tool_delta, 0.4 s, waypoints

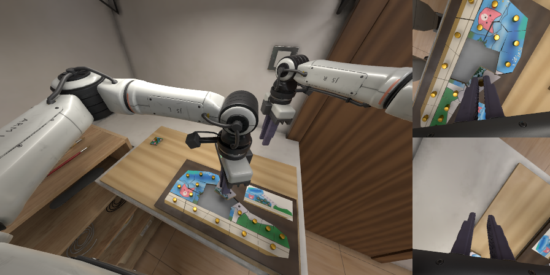R 230 367 399, 0 100 0, 0 0 -100, 24. L 55 386 208, -1 100 1, -16 -1 99, 10. Base. Camera 461, 0 67 75, 100 0 0

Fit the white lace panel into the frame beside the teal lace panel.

R500500500 L493490521501499494490 B500500500
